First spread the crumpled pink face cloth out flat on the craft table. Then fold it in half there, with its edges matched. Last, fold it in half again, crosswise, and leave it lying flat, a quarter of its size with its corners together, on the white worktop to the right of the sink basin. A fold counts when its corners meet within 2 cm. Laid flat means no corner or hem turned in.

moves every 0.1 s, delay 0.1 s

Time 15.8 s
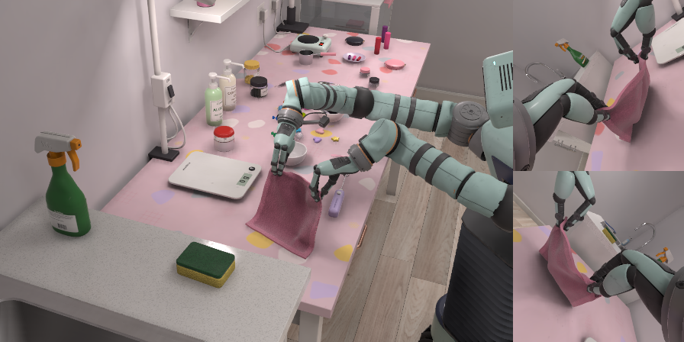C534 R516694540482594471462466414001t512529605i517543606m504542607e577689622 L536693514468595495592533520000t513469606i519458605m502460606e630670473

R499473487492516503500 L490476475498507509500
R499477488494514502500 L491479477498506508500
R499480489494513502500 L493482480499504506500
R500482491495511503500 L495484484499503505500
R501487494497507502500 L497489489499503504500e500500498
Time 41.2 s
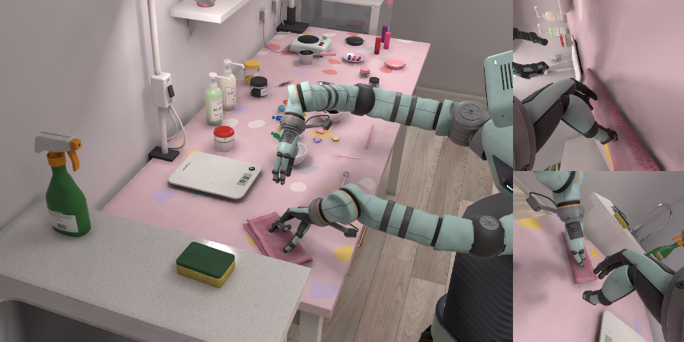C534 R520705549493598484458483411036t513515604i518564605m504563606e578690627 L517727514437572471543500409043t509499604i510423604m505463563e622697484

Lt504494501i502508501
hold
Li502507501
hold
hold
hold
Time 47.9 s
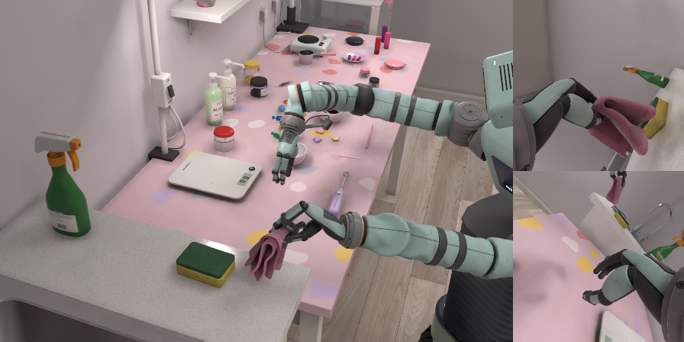C534 R520705549493598484458483411036t513515604i518564605m504563606e579690628 L511667446412541476545588483000t507469603i514454605m505462553e632686460

L505499501500499501500
hold
hold
L504499501
hold
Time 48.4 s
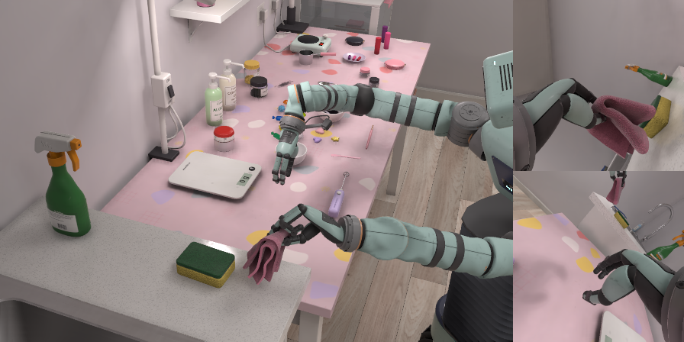C534 R520705549493598484458483411036t513515604i518564605m504563606e579690628 L511667446412540476544588483000t507469603i514454605m505462553e631687460

hold
hold
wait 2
L504507502500501501500
L505514502501501502500
L509516499
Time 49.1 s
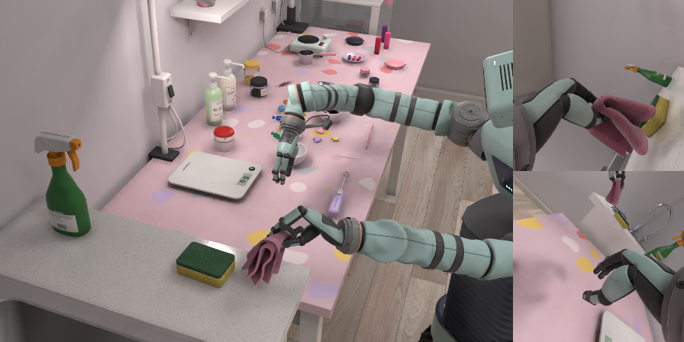C534 R520705549493598484458483411036t513515604i518564605m504563606e579690628 L511669446411539476543588483000t507469603i514454605m505462553e631688460

L514512497501501501500
L517508495501502501500t509475489
L519506495
L518506495500501499500
L517506495500502497500
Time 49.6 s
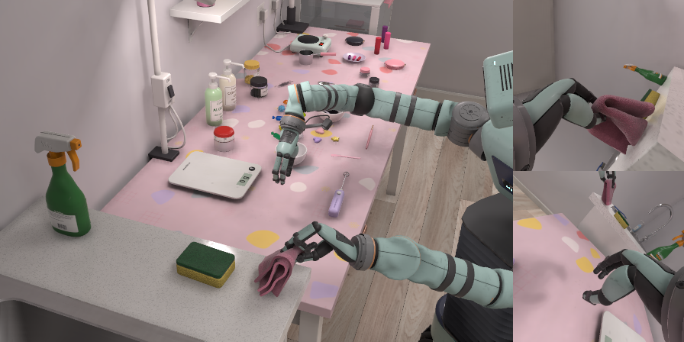C534 R520705549493598484458483411036t513515604i518564605m504563606e579690628 L518675444410539478542589484000t507468603i514454605m505462553e636701452

L517506495499502496500
L517507495499502494500
L516508495498502491500
L514509496497502489500
L509510498496501489500
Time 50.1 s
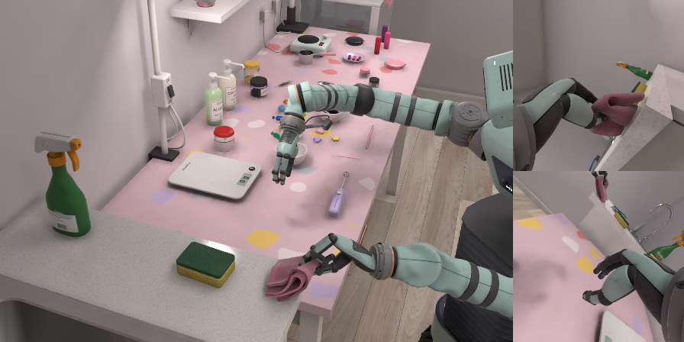C534 R520705549493598484458483411036t513515604i518564605m504563606e579690628 L527681440416550480554582479000t507469603i514454605m505462553e647698440

L505509500497501490500e503477497
L503505501498500493500e501484500
hold
hold
L503498502
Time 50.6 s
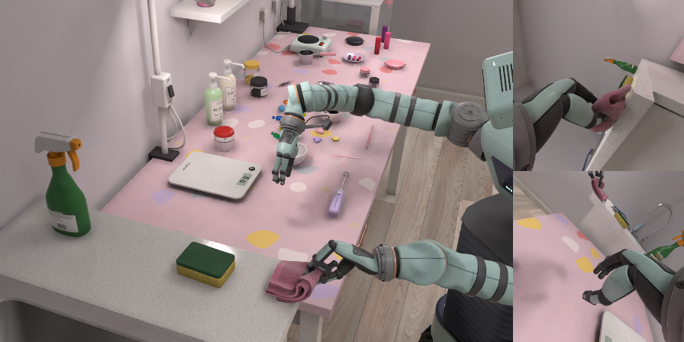C534 R520705548493598484458483411036t513515604i518564605m504563606e578690627 L528684440421558478562575476000t507469603i514454605m505462553e649692439

hold
hold
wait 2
L499501497500501499500
L496502493
L494502493499499499500
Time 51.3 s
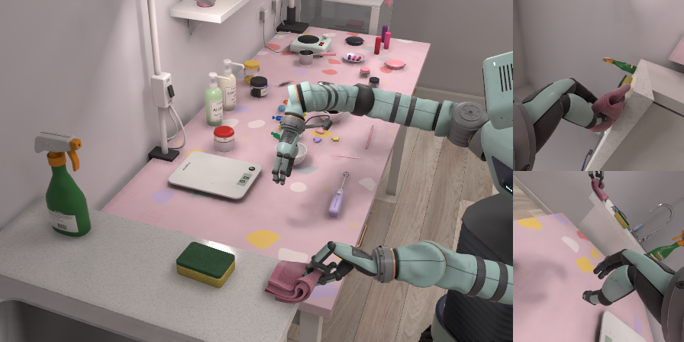C534 R520705549493598484458483411036t513515604i518564605m504563606e578690628 L526685438422559479562574476000t507469603i514454605m505462553e648689440

L493501495
L493500496499499499500
L494499498498499499500
L497499501
L501499501
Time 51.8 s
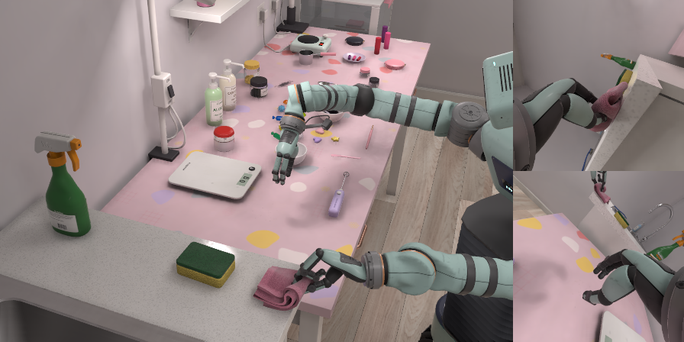C534 R520705549493598484458483411036t513515604i518564605m504563606e578690627 L521686435423559477564573475000t507469604i514454605m505462553e643686445

hold
hold
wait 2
L499498505502499505500
L494497508503499510500
L492496510503499511500
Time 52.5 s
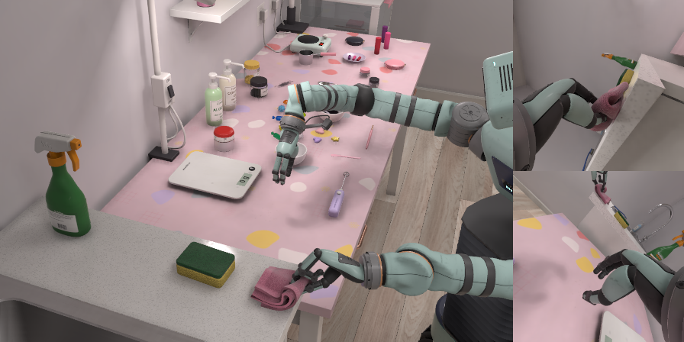C534 R520705549493598484458483411036t513515604i518564605m504563606e578690628 L520685436420556477560576477000t507469604i514454605m505462553e641688446

L493497510504499511500
L493498509503498510500
L493499508503498510500
L497499508503499509500
L502499504502499508500
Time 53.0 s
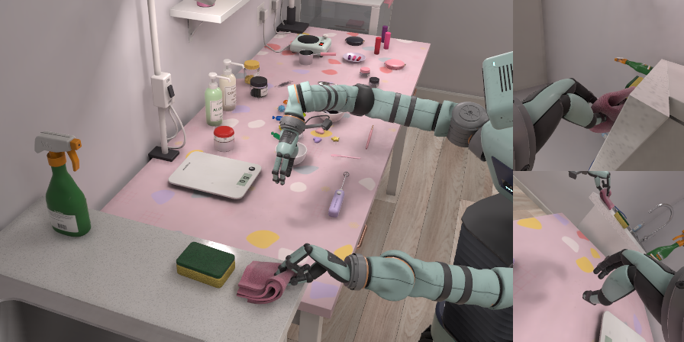C534 R520705549493598484458483411036t513515604i518564605m504563606e578690627 L513684440411541478545588483000t507468603i514454605m505462553e635699454

hold
hold
L505498502501500501500
hold
hold
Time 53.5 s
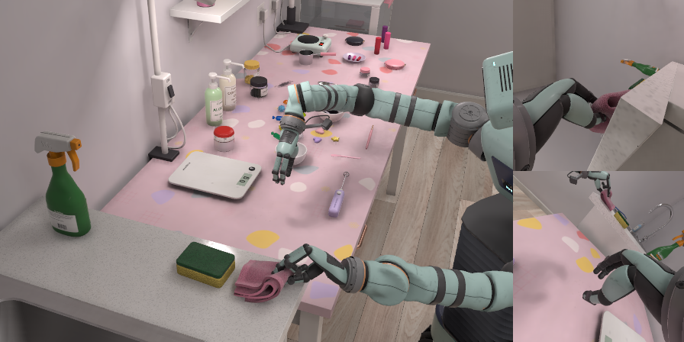C534 R520705549493598484458483411036t513515604i518564605m504563606e578690628 L513684440409536479540590485000t507468603i514454605m505462553e634701455

hold
hold
L501495505
L498492505
L497493505
L499495504500500501500
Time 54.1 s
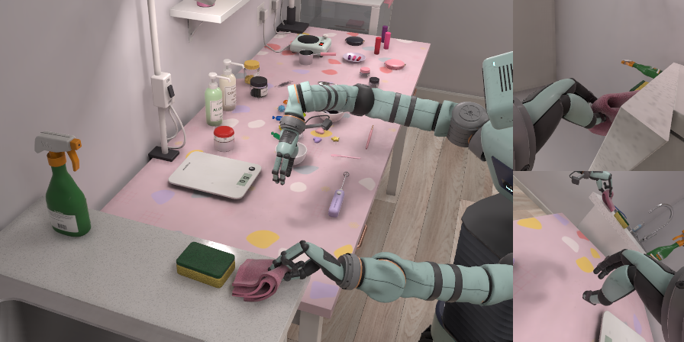C534 R520705549493598484458483411036t513515604i518564605m504563606e578690628 L511682441409536479540591485000t507468603i514454605m505462553e632696458

L502498502
L505501502
L507503502
L510504500
L511504499
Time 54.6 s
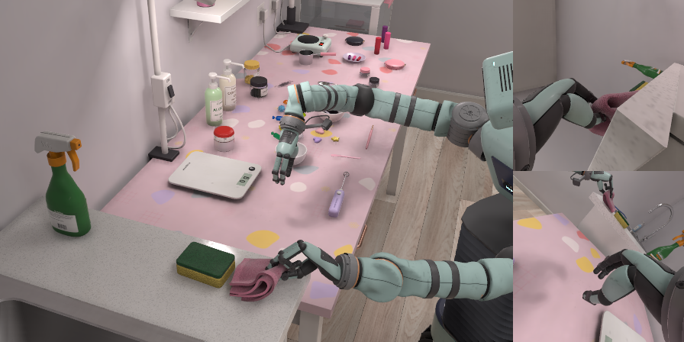C534 R520705549493598484458483411036t513515604i518564605m504563606e578690628 L511683441409536479539591485000t507468603i514454605m505462553e632696459

L511502499500500501500
L509499501
L506498502
hold
hold
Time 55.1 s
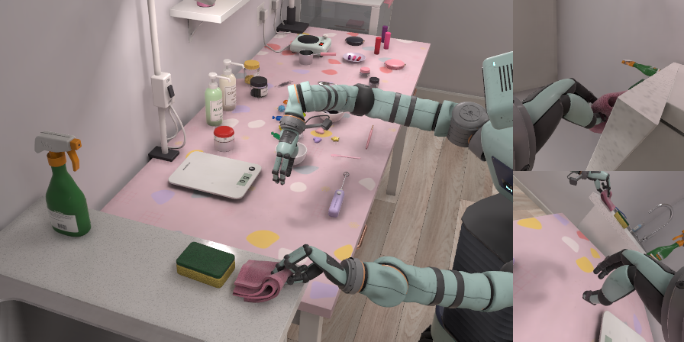C534 R520705549493598484458483411036t513515604i518564605m504563606e578690628 L513684440409535479539591485000t507468603i514454605m505462553e634701455

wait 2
Lt508484494i503517492m500500502
Lt507502500i500498499m500501504
Lt506515501i499485500m500502507
Lt507517501i499482500m500501507
Lt505516500i499484499
Lt501507500i499494500
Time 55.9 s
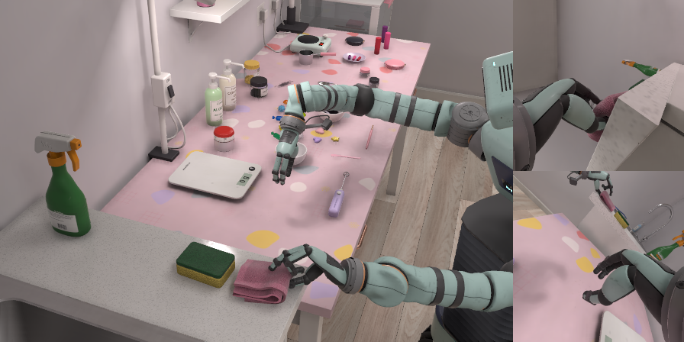C534 R520705549493598484458483411036t513515604i518564605m504563606e578690628 L513684440409535479538591485018t513482604i513439605m505464560e634701455

Lt500501500i500499500m500500502
Li500502501m500500501
hold
Lt499501501i500501500
L504498502t499502501
L504497502
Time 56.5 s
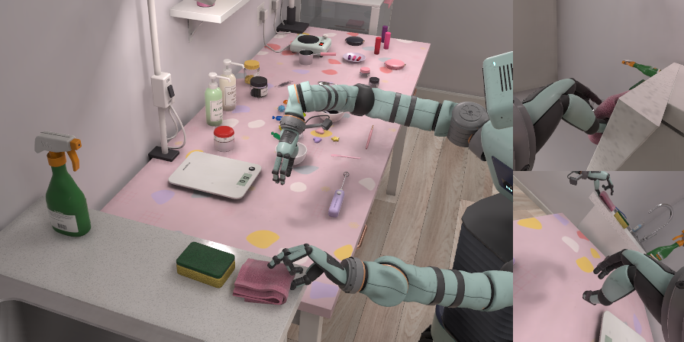C534 R520705549493598484458483411036t513515604i518564605m504563606e578690627 L513684440409535479539591485021t513484605i513436606m505464562e634701455

hold
L505497502
L505497502t500500499
L505497502
L504497502
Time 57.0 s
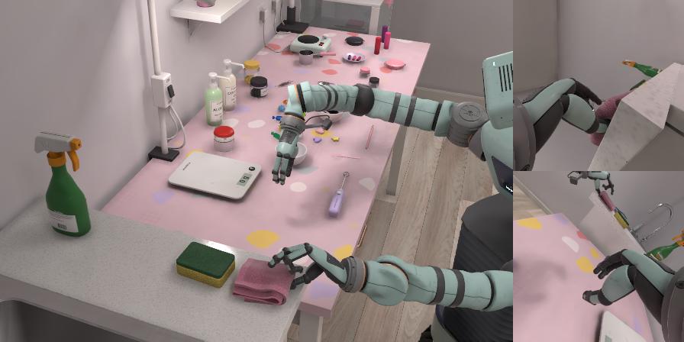C534 R520705549493598484458483411036t513515604i518564605m504563606e578690628 L513683440409535479538591485023t513486605i513437605m505464562e634701455

hold
hold
Lt500499500
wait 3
L504498504500498500500t500498500i500503500
L504499504499497501500t500496500i500505500
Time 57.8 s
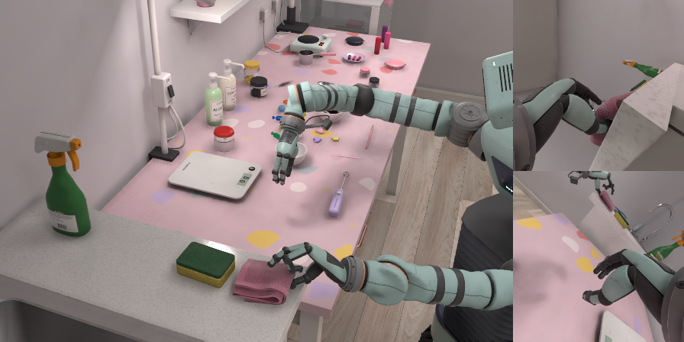C534 R520705549493598484458483411036t513515604i518564605m504563606e578690628 L513683440409535478538591485022t513485604i513437605m505464562e633702456

L504499504498496501500t500496500i500505500
L504499503498495501500t500496500i500505500
L504500502498494501500t500496500i500505500
L504500502498494501500i500506500
L504501501498496501500t500496500i500506500
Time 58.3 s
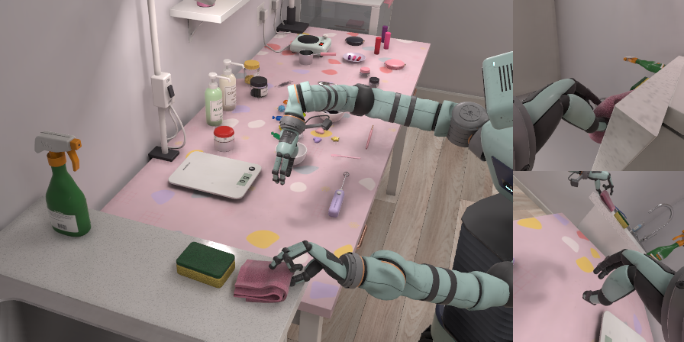C534 R520705549493598484458483411036t513515604i518564605m504563606e578690628 L513683440411533469539591485013t513479604i513444606m505464562e630711465

L503500501499497501500t500496500i501506500
Lt500496500i501506500
Lt500496500i501506500
L503499501t500496500i501506500
Lt500495500i501507499
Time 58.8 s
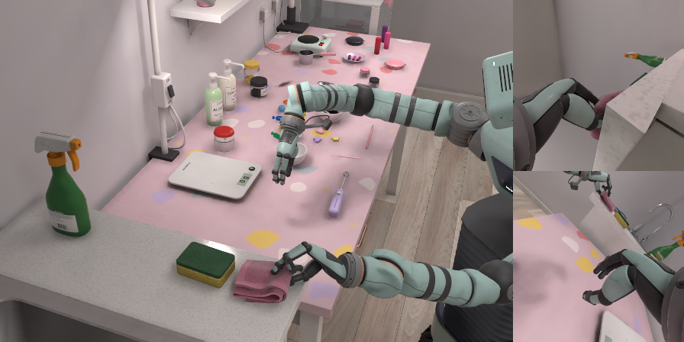C534 R520705549493598484458483411036t513515604i518564605m504563606e578690628 L513684440412532466539591485005t513475605i514452606m505464562e630713467

Lt500495500i501508498
Lt500493500i501508498
Lt500495499i500506498
L504498502t500490497i501511496m500500499
Lt501485495i502515494m500500497
Lt501484495i502515494
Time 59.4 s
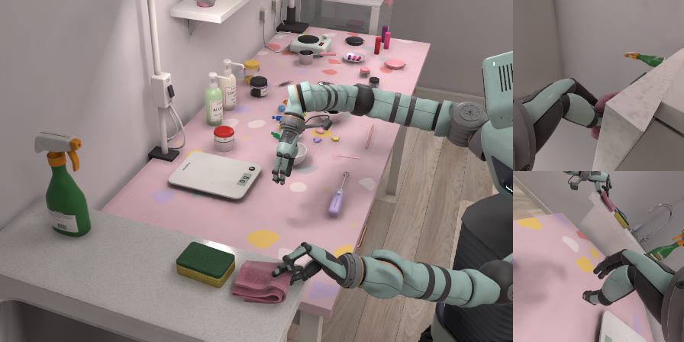C534 R520705549493598484458483411036t513515604i518564605m504563606e578690628 L513684440412532465538591485002t513475606i514456606m505464562e630713467

Lm500500497
Lm500500497
Lt500482495i496511495
L504498502m500500497
Li497511495
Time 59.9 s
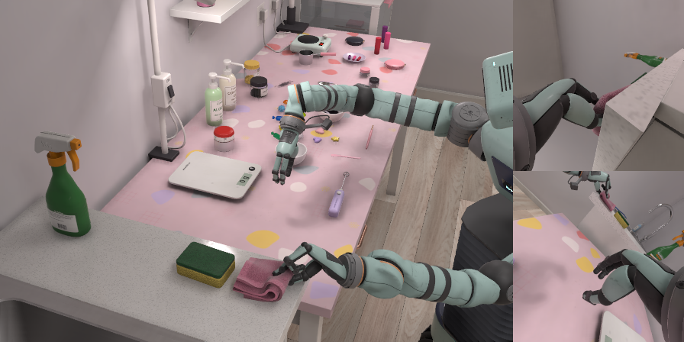C534 R520705549493598484458483411036t513515604i518564605m504563606e578690628 L513684440412532465538591486001t513476606i520460605m505464557e629713467

Lm500500497
Lt504481495i502512495
Lm500499498
hold
Lm500499499
L503495503501501502500i500513494
L503490504503502507500
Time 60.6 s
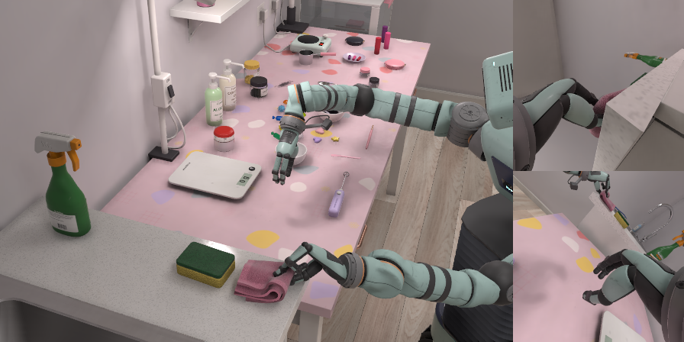C534 R520705549493598484458483411036t513515604i518564605m504563606e578690628 L513684440411532466538591486002t511475605i517459605m505462553e630713467

L504487505505502510500
L504486505505503511500
L504485506505503511500
L505484505505503510500
L504483506504503509500
